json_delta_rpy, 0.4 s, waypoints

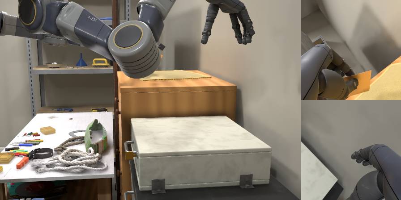R 398 -548 1227, 0 0 -100, 87 -50 0, 96, tips 15 -12 123, 21 106 124, 4 106 125, -13 107 122, -28 104 102. L 786 -17 1154, 72 28 -63, -59 -22 -77, 0, tips 16 -42 123, 17 -53 124, 7 -45 63, -10 -43 56, -22 -42 51. Camera -420 -944 1236, 77 61 -19, 62 -79 0

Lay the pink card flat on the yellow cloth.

{"right": {"position": {"x": 0.1, "y": -0.3, "z": -0.2}}, "left": {"position": {"x": -5.3, "y": -2.1, "z": -11.0}, "rotation": {"roll": 0.0, "pitch": -0.1, "yaw": -0.3}, "grip": 0.01, "thumb": {"thumb_x": 1.0, "thumb_y": -0.8, "thumb_z": -0.8}, "index": {"index_x": 0.0, "index_y": 2.8, "index_z": -0.9}, "middle": {"middle_x": 0.0, "middle_y": 0.0, "middle_z": -0.1}, "ring": {"ring_x": -0.1, "ring_y": -0.2, "ring_z": 0.0}, "little": {"little_x": 0.7, "little_y": 0.9, "little_z": 0.5}}}
